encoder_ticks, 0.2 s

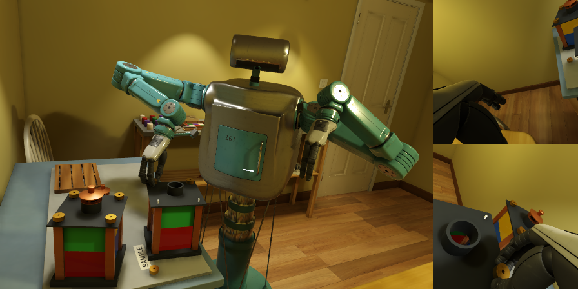R joints 115 40 -112 122 57 -72 94, 494 -144 980, -1 1 -100, 100 -5 -1, 17, tips 14 30 124, 24 62 125, 6 63 125. L joints 61 65 -17 143 76 -109 58, 379 285 1100, 0 0 -100, -100 0 0, 96, tips 15 12 123, 21 -106 124, 4 -106 125. Torso joints 289. Base. Camera 1226 361 1384, -88 -37 -29, -42 90 11
3359,2498,769,3439,2698,1228,3117,17,14,30,124,24,62,125,6,63,125,2742,2790,1852,3678,2907,807,2708,96,15,12,123,21,-106,124,4,-106,125,289,0,0,2048

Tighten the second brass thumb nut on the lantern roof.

3349,2379,792,3369,2787,1020,3409,3,18,39,122,23,56,123,7,58,124,2749,2789,1854,3676,2912,803,2708,96,15,12,123,21,-106,124,4,-106,125,287,0,0,2048
